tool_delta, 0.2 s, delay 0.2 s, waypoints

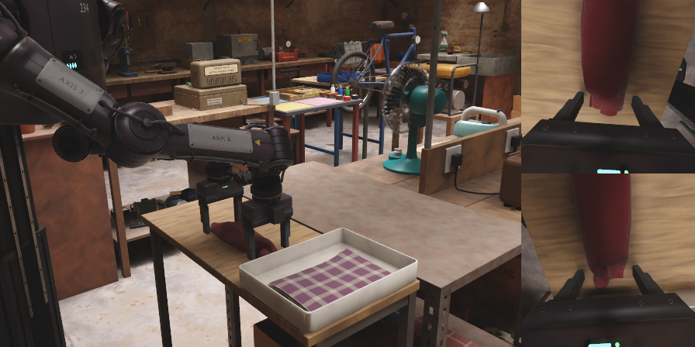R 1 503 1011, 0 100 0, 81 0 59, 84. L -114 502 1158, 1 100 -1, -81 0 -59, 84. Base. Camera 526, -1 30 95, 100 3 0

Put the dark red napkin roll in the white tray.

R500500510500500500500 L500500510500500500500 B500500500
